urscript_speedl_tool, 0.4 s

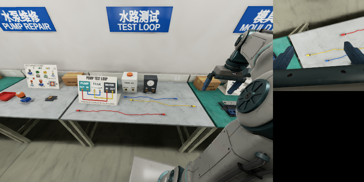R 414 296 363, 0 100 0, -98 0 21, 110. Base. Head 12 40. Camera 741, 0 64 77, 100 0 0

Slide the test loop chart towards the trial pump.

speedl(in_tool([0.000, 0.000, -0.087, 0.00, 0.00, 0.00]), a=5)
rq_move(0)
set_base([0.000, 0.000, 0.000])
set_head([0.00, 0.00])
